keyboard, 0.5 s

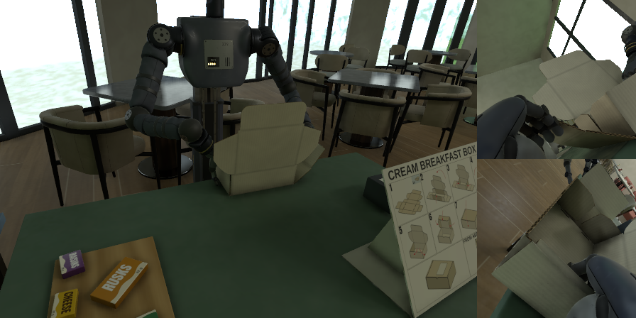R -31 513 878, 8 99 -13, 92 -2 38, 37, tips 15 21 124, 21 75 125, 4 72 125, -13 72 122, -28 75 109. L 260 477 1088, -24 49 -84, 15 87 47, 38, tips 14 -20 124, 21 -73 126, 4 -73 126, -12 -74 122, -28 -76 110. Base. Camera 1311, 1 44 90, 100 -3 0

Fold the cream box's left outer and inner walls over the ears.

R> z4 index 0 -3 1 L> a50 r46 s40 i6 e18 l6
